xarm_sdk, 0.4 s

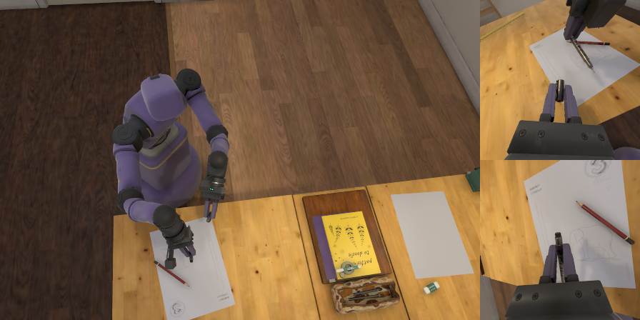R 545 -334 83, 50 -9 -86, -64 -71 -30, 10. L 517 -202 73, 45 -80 -41, -89 -34 -30, 13. Camera 729 -442 1140, -21 39 -90, 80 60 7
right.set_servo_cartesian([545.0, -334.1, 83.1, -161.0, -24.7, -50.1])
right.set_gripper_position(121)
left.set_servo_cartesian([517.1, -201.7, 72.6, -143.4, -59.3, -101.6])
left.set_gripper_position(160)

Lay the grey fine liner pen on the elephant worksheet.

right.set_servo_cartesian([536.6, -358.8, 49.7, -178.1, -16.5, -27.0])
right.set_gripper_position(0)
left.set_servo_cartesian([514.9, -243.7, 31.4, -178.8, -56.8, -72.3])
left.set_gripper_position(0)
